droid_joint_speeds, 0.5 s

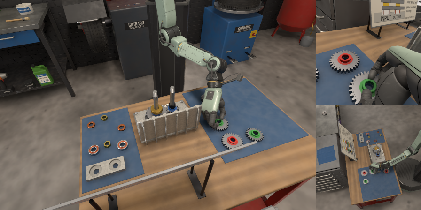R joints -48 6 87 -33 -64 91, 516 359 12, 18 37 -91, 89 -45 -1, 13, tips 23 32 129, 24 77 131, 8 52 85, -13 48 75. Torso joints 708. Base. Camera 1082 242 666, -68 -20 -70, -23 97 -6

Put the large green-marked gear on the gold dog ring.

[0.00, -0.01, 0.13, 0.03, -0.10, -0.07, 1.00, -0.001, 0.002, 0.000, 0.000, -0.002, -0.001, 0.000, 0.000, -0.011, 0.000, 0.003, -0.008, 0.000, 0.000, 0.000, 0.000]
